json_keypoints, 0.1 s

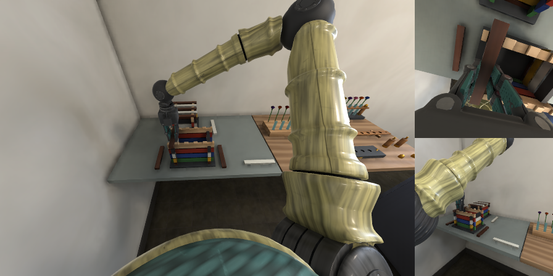R 691 -120 166, 0 0 -100, -39 -92 0, 24. Base. Head -26 41. Camera 125 -38 621, 68 -33 -66, -44 -90 0
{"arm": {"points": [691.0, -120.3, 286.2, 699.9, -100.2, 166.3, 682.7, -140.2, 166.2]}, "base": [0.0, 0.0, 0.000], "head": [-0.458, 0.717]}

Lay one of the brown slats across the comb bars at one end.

{"arm": {"points": [690.9, -120.6, 285.0, 703.1, -93.5, 165.1, 679.8, -147.6, 165.0]}}
